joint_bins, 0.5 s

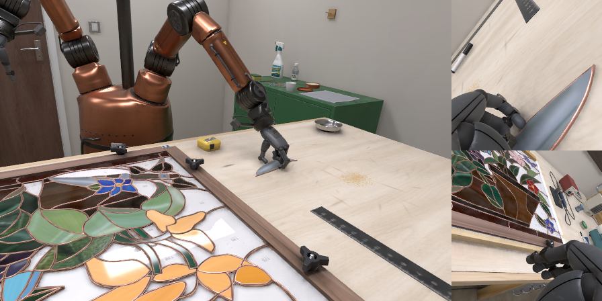R joints -24 26 -4 103 -56 32 58, 534 -58 184, 0 0 -100, 100 0 0, 81, tips 13 -10 103, 18 89 104, 3 90 105, -11 90 102. L joints 22 46 -51 94 -74 -14 95, 351 654 -29, 0 0 -100, -46 -89 0, 22, tips 13 -15 90, 14 -63 91, 5 -37 58, -9 -35 51. Torso joints 151. Camera 1188 677 351, -91 -18 -38, -22 97 6

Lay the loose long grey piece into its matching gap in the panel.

128 128 128 128 128 128 128 255 128 128 128 128 128 128 128 128 128 128 128 128 128 117 134 130 104 135 144 24 129 125 128 128 131 128 128 128 126 128 127 126 128
